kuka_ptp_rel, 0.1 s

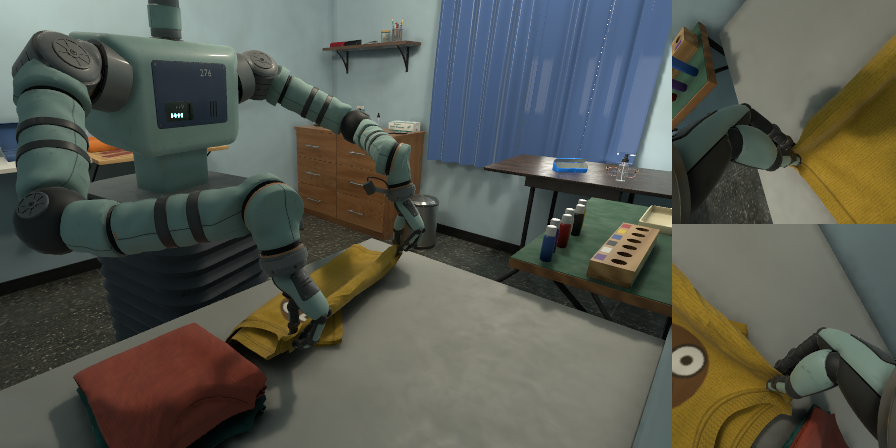R joints 41 34 -33 85 68 -101 68, 525 -204 48, -34 0 -94, 94 0 -34, 0, tips 13 29 105, 18 42 105, 3 42 106. L joints 54 43 -57 87 76 -87 77, 519 179 47, -33 0 -94, -94 0 33, 0, tips 13 -31 106, 18 -42 106, 3 -40 105. Torso joints 278. Base. Camera 827 -577 398, -50 79 -34, 84 54 0

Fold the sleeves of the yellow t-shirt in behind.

R: PTP_REL {A1 0.63, A2 -0.52, A3 -0.09, A4 -1.75, A5 -0.47, A6 0.98, A7 -1.08}
R: GRIP(0.0)
L: PTP_REL {A1 0.26, A2 -0.64, A3 0.03, A4 -1.58, A5 -0.07, A6 0.58, A7 -1.04}
